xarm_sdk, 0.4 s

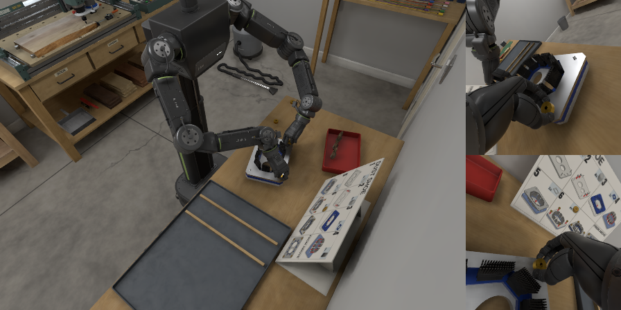R 552 -122 904, 0 0 -100, 97 -25 0, 17, tips 12 22 104, 19 51 105, 5 53 105, -8 36 47, -18 35 43. L 493 60 903, 0 0 -100, 20 98 0, 17, tips 14 -25 104, 20 -55 105, 5 -53 105, -8 -36 47, -18 -35 43. Base. Camera 831 -752 1873, -40 48 -78, 80 59 -5
right.set_servo_cartesian([552.2, -122.1, 903.7, 180.0, -0.3, 75.3])
right.set_gripper_position(181)
right.move_thumb(12.2, 22.5, 104.3)
right.move_index(19.4, 51.5, 105.1)
right.move_middle(4.6, 52.9, 104.9)
right.move_ring(-8.3, 35.6, 46.7)
right.move_little(-18.3, 35.2, 43.0)
left.set_servo_cartesian([493.4, 60.0, 903.5, 179.8, 0.1, 168.3])
left.set_gripper_position(175)
left.move_thumb(13.7, -24.7, 104.1)
left.move_index(20.3, -54.8, 105.4)
left.move_middle(4.9, -52.9, 105.0)
left.move_ring(-8.3, -35.7, 46.9)
left.move_little(-18.2, -34.7, 42.6)
base.move(0.0, 0.0, 0.0)

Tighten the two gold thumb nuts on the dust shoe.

right.set_servo_cartesian([552.7, -121.5, 907.0, 180.0, -0.3, 76.8])
right.set_gripper_position(203)
right.move_thumb(12.1, 21.4, 104.3)
right.move_index(19.1, 52.6, 105.3)
right.move_middle(4.6, 53.9, 104.9)
right.move_ring(-8.3, 35.0, 46.9)
right.move_little(-18.0, 35.2, 43.0)
left.set_servo_cartesian([493.1, 59.9, 905.7, 179.8, 0.1, 169.3])
left.set_gripper_position(196)
left.move_thumb(13.7, -23.6, 104.1)
left.move_index(20.1, -55.8, 105.4)
left.move_middle(4.9, -53.9, 105.1)
left.move_ring(-8.3, -35.8, 46.6)
left.move_little(-17.7, -33.9, 43.3)
base.move(-0.1, 0.0, 0.0)
